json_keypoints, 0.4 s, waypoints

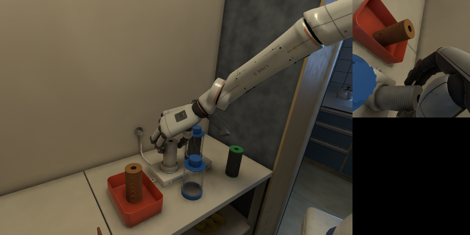R 657 -65 938, 38 -33 -87, 61 79 -3, 52, tips 21 28 176, 34 102 178, 9 101 178, -14 61 79, -31 60 72. Base. Camera 271 488 1326, 51 -78 -37, -82 -57 6
{"arm": {"points": [611.4, -26.1, 1041.9, 634.9, -93.9, 939.1, 679.0, -37.0, 937.0], "thumb": [21.0, 28.2, 176.2], "index": [34.2, 101.9, 177.8], "middle": [8.9, 101.0, 177.7], "ring": [-14.0, 61.1, 79.5], "little": [-31.2, 59.9, 72.4]}, "base": [0.0, 0.0, 0.000]}

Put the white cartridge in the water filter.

{"arm": {"points": [611.9, -25.4, 1062.0, 629.0, -100.8, 959.6, 685.3, -29.5, 956.8], "thumb": [21.1, 19.5, 176.2], "index": [34.2, 111.8, 177.8], "middle": [9.0, 112.2, 177.7], "ring": [-14.0, 59.9, 84.7], "little": [-31.8, 58.8, 77.0]}, "base": [-0.1, -0.1, 0.000]}
